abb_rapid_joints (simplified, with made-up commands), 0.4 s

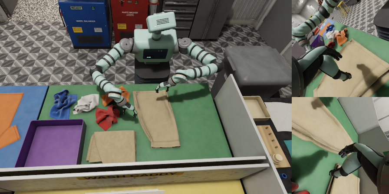R joints 71 61 -41 88 116 -82 -19, 609 -209 906, 19 -9 -98, 25 97 -4, 55, tips 13 5 105, 18 73 105, 4 73 105. L joints 95 61 -69 117 123 -64 2, 436 34 938, 0 0 -100, 0 100 0, 55, tips 13 -6 105, 18 -73 105, 4 -74 105. Torso joints 161. Base. Camera 1206 -182 1953, -58 7 -81, 6 100 5
T_ROB_R: MoveAbsJ [71.4,61.1,-41.4,88.1,116.1,-82.1,-19.2], v10, fine, tool0;
T_ROB_R: g_MoveTo 55.1;
T_ROB_R: Set_thumb [12.8,5.4,104.6];
T_ROB_R: Set_index [17.9,73.0,105.1];
T_ROB_R: Set_middle [3.8,73.2,105.4];
T_ROB_L: MoveAbsJ [95.3,60.5,-68.8,116.5,122.8,-63.7,1.5], v10, fine, tool0;
T_ROB_L: g_MoveTo 55.0;
T_ROB_L: Set_thumb [12.7,-5.5,104.6];
T_ROB_L: Set_index [17.9,-72.5,105.3];
T_ROB_L: Set_middle [3.7,-73.7,105.4];
Set_torso [161.4];
Set_base [0.0,0.0,0.0];

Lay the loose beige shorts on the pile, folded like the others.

T_ROB_R: MoveAbsJ [72.9,56.6,-43.2,86.5,121.8,-85.8,-20.2], v150, fine, tool0;
T_ROB_R: g_MoveTo 53.4;
T_ROB_R: Set_thumb [12.8,5.8,104.6];
T_ROB_R: Set_index [17.9,72.5,105.1];
T_ROB_R: Set_middle [3.8,72.8,105.4];
T_ROB_L: MoveAbsJ [89.5,62.4,-66.6,105.3,129.9,-68.8,-13.6], v200, fine, tool0;
T_ROB_L: g_MoveTo 53.7;
T_ROB_L: Set_thumb [12.8,-5.9,104.4];
T_ROB_L: Set_index [17.9,-72.7,105.3];
T_ROB_L: Set_middle [3.7,-71.7,105.4];
